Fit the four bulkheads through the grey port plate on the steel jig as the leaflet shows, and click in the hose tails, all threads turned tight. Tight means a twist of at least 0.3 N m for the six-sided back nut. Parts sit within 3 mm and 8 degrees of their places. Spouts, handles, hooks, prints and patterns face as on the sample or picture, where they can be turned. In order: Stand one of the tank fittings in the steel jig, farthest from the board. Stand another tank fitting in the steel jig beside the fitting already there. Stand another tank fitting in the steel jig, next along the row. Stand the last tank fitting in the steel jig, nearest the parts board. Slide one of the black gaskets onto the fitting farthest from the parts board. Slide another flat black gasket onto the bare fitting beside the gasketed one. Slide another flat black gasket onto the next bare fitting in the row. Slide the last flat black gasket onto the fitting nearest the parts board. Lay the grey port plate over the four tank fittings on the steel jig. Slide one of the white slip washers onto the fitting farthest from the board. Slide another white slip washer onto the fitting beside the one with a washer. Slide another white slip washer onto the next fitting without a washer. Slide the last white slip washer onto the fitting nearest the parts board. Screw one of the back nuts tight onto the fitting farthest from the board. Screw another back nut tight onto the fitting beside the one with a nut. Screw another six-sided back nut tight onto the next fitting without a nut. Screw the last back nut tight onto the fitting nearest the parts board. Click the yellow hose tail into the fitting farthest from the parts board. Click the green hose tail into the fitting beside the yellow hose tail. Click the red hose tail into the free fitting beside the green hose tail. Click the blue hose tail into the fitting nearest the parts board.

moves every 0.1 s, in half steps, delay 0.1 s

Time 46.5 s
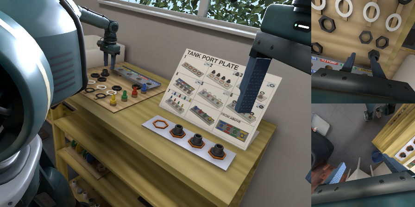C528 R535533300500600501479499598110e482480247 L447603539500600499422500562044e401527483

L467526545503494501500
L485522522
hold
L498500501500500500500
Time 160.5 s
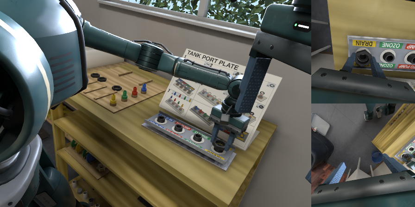C528 R535533300500600501479499598110e482480247 L568609395500600500431500572043e500551428

L500502500500584500500
L498500501500606500500
L498498501500610500500
L498498501500610500500e503488503
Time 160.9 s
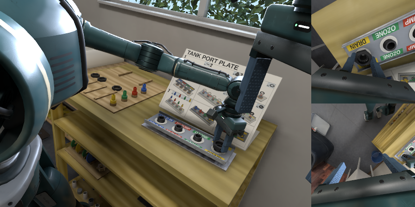C528 R535533300500600501479499598110e482480247 L569610395501600500484501599043e500551428

L498498501501610502500
L499498503500610500500
L499500503502612499500
L499500503502612499500
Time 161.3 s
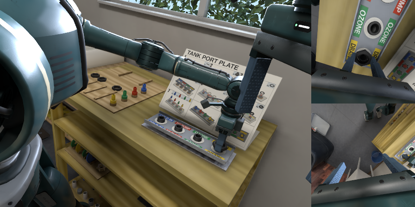C528 R535533300500600501479499598110e482480247 L569610395501600499559500581043e500549428

L499500503503610501500
L501500502503610501500e502486499
L501498502502610499500
L501498502500610500500
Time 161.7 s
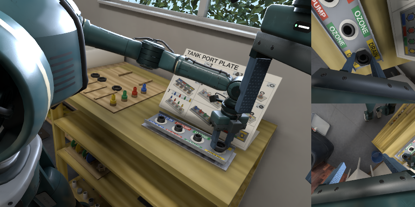C528 R535533300500600501479499598110e482480247 L569610395500600500599500514043e501548428

L501498502502612499500
L501498502502612499500
L501498502502610499500
L501498502502610499500
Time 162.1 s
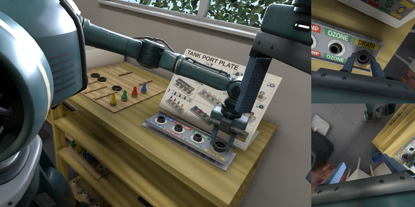C528 R535533300500600501479499598110e482480247 L569610395500600499579499438043e501548428

L501500502502610499500e504490498
L503500501502610499500
L503498501502604499500
L503498501499568498500
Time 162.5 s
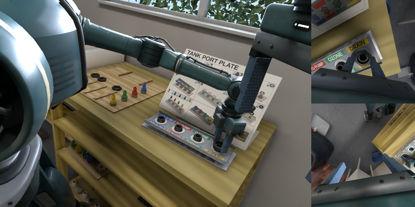C528 R535533300500600501479500598110e482480247 L569610395500600500512500401043e501546428

hold
hold
L503498501502500499500
hold
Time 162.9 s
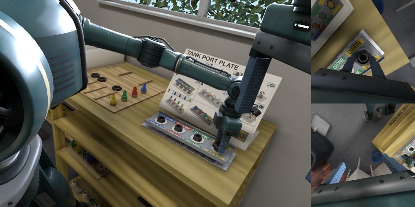C528 R535533300500600501479500598110e482480247 L569610395500600499491499400043e501546428

hold
L500500500500500500500
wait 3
L500500500500500500512
hold
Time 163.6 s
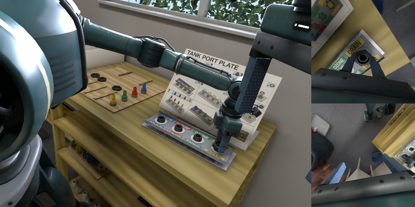C528 R535533300500600501479499598110e482480247 L569610395499600499491499400043e501546428

hold
hold
L500500500500496500500
L500500500501462497500
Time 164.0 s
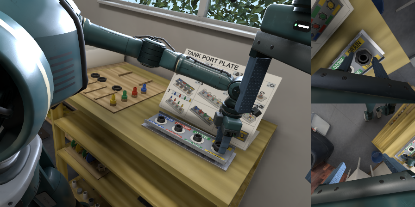C528 R535533300500600501479499598110e482480247 L569610395499600499491499400055e501546428

L500500500501420497500
L500500500500396500500
L501500502501390502500
L500500500500388500500e502498499
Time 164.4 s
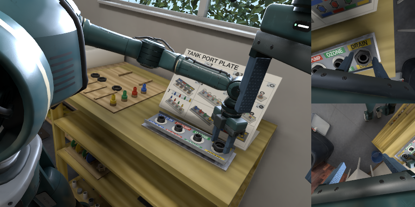C528 R535533300500600501479499598110e482480247 L569610395500600500546500411055e501547428

L500500500500388500500
L500500500500388500500
L500500500498388501500
L499500498500388500500
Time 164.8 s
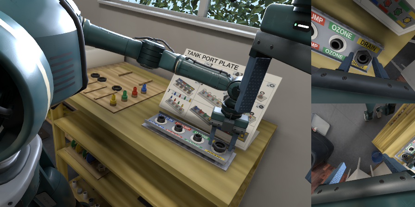C528 R535533300500600501479500598110e482480247 L569610395500600500596500472055e501548428

L498500501500390500500
L499500498500390500500e500500500
L501500502500388500500
L500500500500388500500
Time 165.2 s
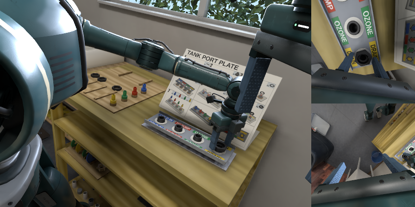C528 R535533300500600501479500598110e482480247 L569610395501600500587500550055e500549428

L498500501498388501500
L500500500498388501500
L500500500500390500500e500500500
L499502498500390500500
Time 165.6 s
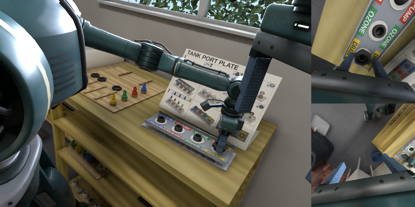C528 R535533300500600501479500598110e482480247 L569610395500600499524500597055e500550428

L500500500500388500500
L498502501498388501500
L500500500500388500500
L500500500500388500500
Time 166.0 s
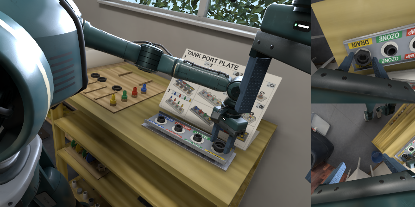C528 R535533300500600501479499598110e482480247 L568610395501600499447501585055e500551427

L499500498500388500500e501502497
L500500500500388500500
L501500502500390500500
L500502500498390501500
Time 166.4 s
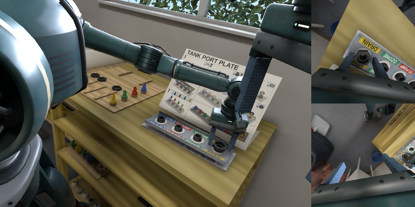C528 R535533300500600501479500598110e482480247 L569610395501600500402501520055e500552427

L500500500500392500500
L500500500500424500500
L500500500500468500500
hold
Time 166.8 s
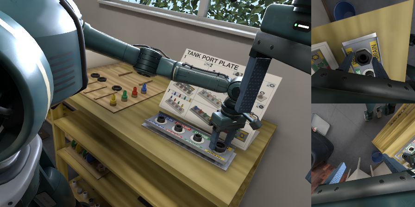C528 R535533300500600501479500598110e482480247 L569610395500600500409500458055e499555426

L500500500500500500481
hold
hold
hold
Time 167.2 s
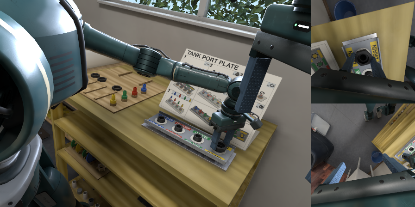C528 R535533300500600501479499598110e482480247 L569610395500600500409500458044e499555426

L500500500500502500500
L500500500500536500500e501490506
L500500500500580500492
L500500500500606500500
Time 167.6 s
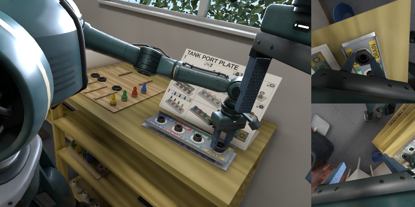C528 R535533300500600501479499598110e482480247 L569610395500600500403500474043e499554426

L500500500500610500500
L497500499500612500500
L497500499500612500500
L497500499500612500500e501490506
